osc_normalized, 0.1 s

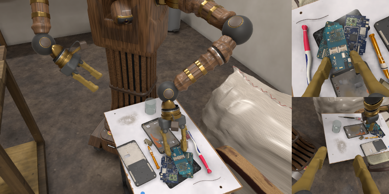R 441 59 806, -26 65 -71, 93 36 0, 62. L 497 400 642, 39 32 -86, 65 -76 0, 44. Camera 977 486 1298, -70 -29 -65, -38 92 0

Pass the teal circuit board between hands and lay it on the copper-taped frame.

[0.000, 0.000, 0.000, 0.000, 0.000, 0.000, -0.24, 0.002, -0.001, 0.025, 0.006, 0.003, -0.014, 0.28]
